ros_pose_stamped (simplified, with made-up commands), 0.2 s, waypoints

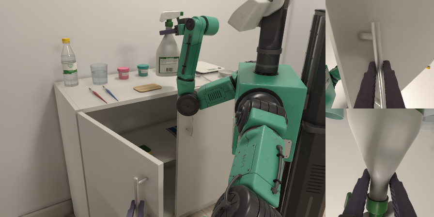R 431 -353 597, 81 -56 -19, 57 82 -1, 31. L 365 251 210, 18 -98 1, 98 18 0, 12. Camera 155 809 742, 22 -90 -38, -97 -24 0
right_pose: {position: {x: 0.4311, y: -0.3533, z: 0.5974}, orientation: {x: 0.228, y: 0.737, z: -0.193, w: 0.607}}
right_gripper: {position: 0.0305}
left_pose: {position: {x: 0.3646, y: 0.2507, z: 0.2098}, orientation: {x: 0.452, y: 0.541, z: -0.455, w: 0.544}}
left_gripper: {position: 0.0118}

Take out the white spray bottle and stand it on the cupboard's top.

right_pose: {position: {x: 0.4421, y: -0.4013, z: 0.5876}, orientation: {x: 0.230, y: 0.731, z: -0.195, w: 0.612}}
right_gripper: {position: 0.0209}
left_pose: {position: {x: 0.3633, y: 0.2531, z: 0.2098}, orientation: {x: 0.453, y: 0.542, z: -0.455, w: 0.543}}
left_gripper: {position: 0.0000}
